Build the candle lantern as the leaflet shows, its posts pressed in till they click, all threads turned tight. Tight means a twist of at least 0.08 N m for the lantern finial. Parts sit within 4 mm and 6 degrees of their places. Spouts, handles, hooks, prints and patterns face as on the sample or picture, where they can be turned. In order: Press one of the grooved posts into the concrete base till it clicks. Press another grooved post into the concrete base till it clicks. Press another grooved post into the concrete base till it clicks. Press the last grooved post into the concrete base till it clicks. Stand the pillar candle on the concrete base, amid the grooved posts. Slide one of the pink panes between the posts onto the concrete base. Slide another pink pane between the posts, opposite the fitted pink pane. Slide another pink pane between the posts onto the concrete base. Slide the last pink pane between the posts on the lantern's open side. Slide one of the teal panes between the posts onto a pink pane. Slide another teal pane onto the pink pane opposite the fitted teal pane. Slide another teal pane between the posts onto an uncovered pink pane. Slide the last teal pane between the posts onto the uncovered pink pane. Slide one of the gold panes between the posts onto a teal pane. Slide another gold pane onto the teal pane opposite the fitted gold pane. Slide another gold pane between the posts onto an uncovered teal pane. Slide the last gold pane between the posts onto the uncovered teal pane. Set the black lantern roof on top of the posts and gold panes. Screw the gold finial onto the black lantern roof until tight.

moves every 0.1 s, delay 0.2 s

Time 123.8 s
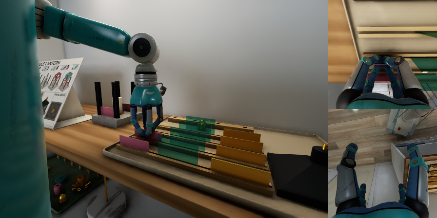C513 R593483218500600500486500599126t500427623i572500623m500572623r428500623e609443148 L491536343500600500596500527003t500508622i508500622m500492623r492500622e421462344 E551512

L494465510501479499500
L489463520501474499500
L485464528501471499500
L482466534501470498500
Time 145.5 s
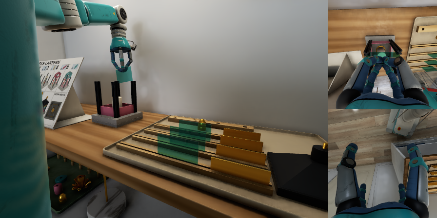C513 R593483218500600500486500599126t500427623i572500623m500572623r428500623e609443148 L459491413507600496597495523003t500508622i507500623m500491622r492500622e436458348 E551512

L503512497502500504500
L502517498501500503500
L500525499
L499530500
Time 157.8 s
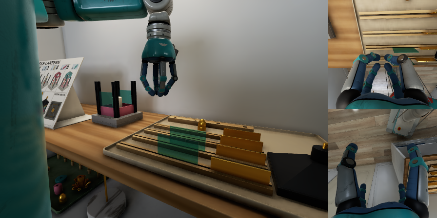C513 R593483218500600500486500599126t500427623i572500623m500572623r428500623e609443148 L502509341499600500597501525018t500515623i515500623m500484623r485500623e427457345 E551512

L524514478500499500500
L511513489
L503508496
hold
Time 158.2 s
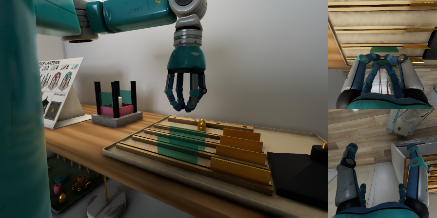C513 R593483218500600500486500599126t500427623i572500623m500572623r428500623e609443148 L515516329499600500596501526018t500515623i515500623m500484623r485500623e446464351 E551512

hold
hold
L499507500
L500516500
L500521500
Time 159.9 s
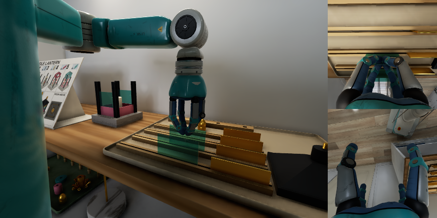C513 R593483218500600500486500599126t500427623i572500623m500572623r428500623e609443148 L516529329499600500596501526003t500508623i509500623m500491623r492500623e447470352 E551512

L483467520501479499500e476479493
L474467531501475499500e466481490
L468469539501473499500e461483487
L466472542501473498500e462484484
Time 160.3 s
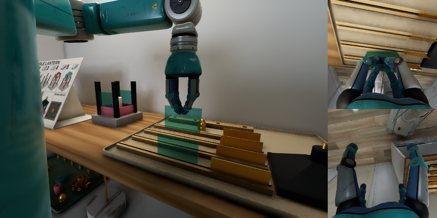C513 R593483218500600500486500599126t500427623i572500623m500572623r428500623e609443148 L512516334500600501589499545002t500508623i508500622m500492623r492500623e441463350 E551512

L465474543501473498500
L465475543501474498500
L464475544502474498500
L464475543501474498500
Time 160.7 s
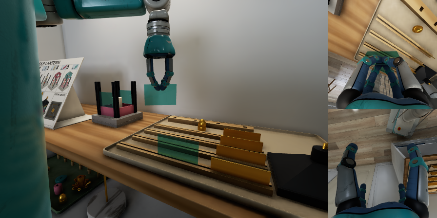C513 R593483218500600499486500599126t500427623i572500623m500572623r428500623e609443148 L498504352502600503563496578002t500508623i508500622m500492623r492500623e425456344 E551512

L464474543501473498500
L465475543501474498500
L465476543501474498500
L466477542501475498500
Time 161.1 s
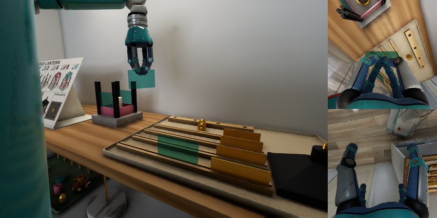C513 R593483218500600500486500599126t500427623i572500623m500572623r428500623e609443148 L483493372504600506527493596002t500508623i508500622m500492623r492500623e416453338 E551512

L471480536501477497500
L477486528500481498500
L486497514500488499500
L494506503501495499500
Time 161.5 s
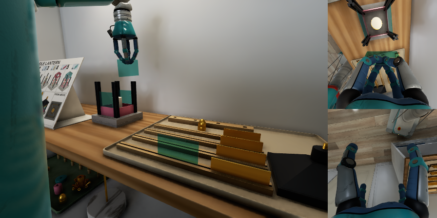C513 R593483218500600500486500599126t500427623i572500623m500572623r428500623e609443148 L469484391505600508489492599002t500508623i508500622m500492623r492500623e416452338 E551512

L496509498501498500500
L497508496
L498505497
hold
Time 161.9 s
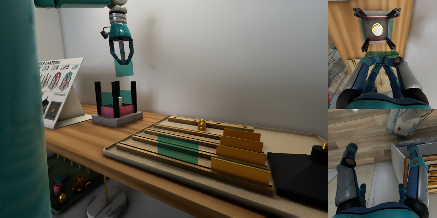C513 R593483218500600500486500599126t500427623i572500623m500572623r428500623e609443148 L465485394505599509477492597002t500508623i508500622m500492623r492500623e415452338 E551512

hold
hold
L501500499
L501501499
L500503499
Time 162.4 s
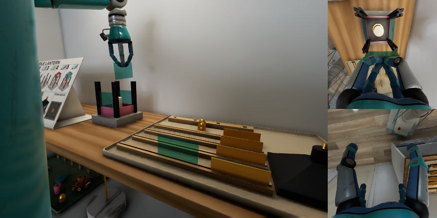C513 R593483218500600500486500599126t500427623i572500623m500572623r428500623e609443148 L464487393505599509477492597002t500508623i508500622m500492623r492500623e414452337 E551512

L499503498500499500500
L497505496
L497506496
L498505499498500501500
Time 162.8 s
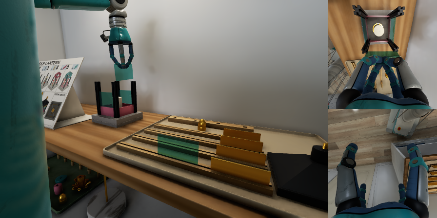C513 R593483218500600500486500599126t500427623i572500623m500572623r428500623e609443148 L465488393505599509476492597002t500508623i508500622m500492623r492500623e413452337 E551512

L500505501495501501500
L501506503494501502500
L501507503495500502500
L501511502497500503500
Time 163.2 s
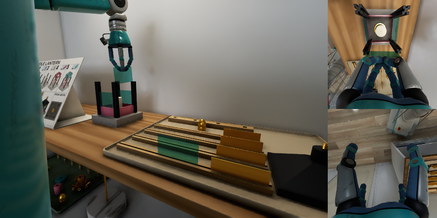C513 R593483218500600500486500599126t500427623i572500623m500572623r428500623e609443148 L464491392504600506477495597002t500508623i508500622m500492623r492500623e414452337 E551512

L500517502498500503500
L500526501499500502500
L499531500
L499530500
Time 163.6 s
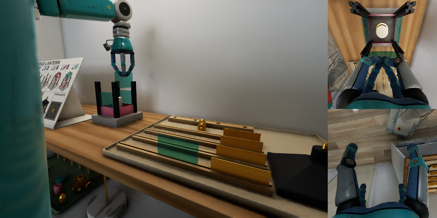C513 R593483218500600500486500599126t500427623i572500623m500572623r428500623e609443148 L464497394500600500477500597002t500508623i508500622m500492623r492500623e417455340 E551512

L499527500
L499521500
L499513499t500488493i486501492m499516491r516501490
L499506499
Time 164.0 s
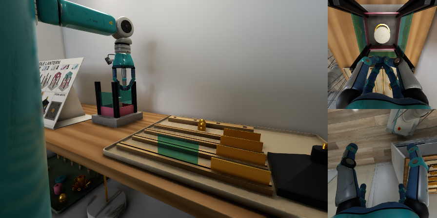C513 R593483218500600500486500599126t500427623i572500623m500572623r428500623e609443148 L464511394499600500477500597002t500508623i508500622m500492623r492500623e416456340 E551512

hold
hold
Li486501491m499516490r516501490
Lt500491495i489501494m499512493r513501493
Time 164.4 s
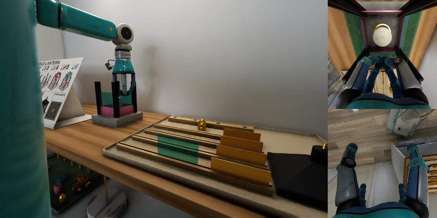C513 R593483218500600500486500599126t500427623i572500623m500572623r428500623e609443148 L464515394499600500477500597004t500508623i509500623m500491624r491500623e416457340 E551512

L500499500t500497498i496500498m500504498r504500498
L500500500t500501500i501500500m500499500r499500500
L500499500t500502500i502500500m500498500r498500500
L499497500t500503500i503500500m500497500r497500500
L499488500t500504500i504500500m500496500r496500500
L499476499t500505500i505500500m500495500r495500500
L499465499i503500500m500496499
L501462496500502500500t500502500m500498500r498500500
L510475483500511500500
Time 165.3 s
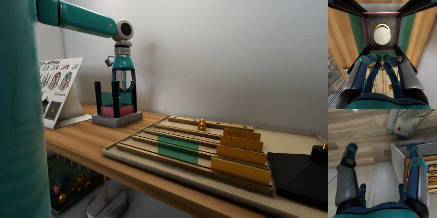C513 R593483218500600500486500599126t500427623i572500623m500572623r428500623e609443148 L464510394500600500477500597012t500513623i513500623m500487624r487500623e416456340 E551512

L519490468500520501500t500501500i501500500m500499500r499500500
L525501456500526501500
L529508449499528500500
L530511447499529499500
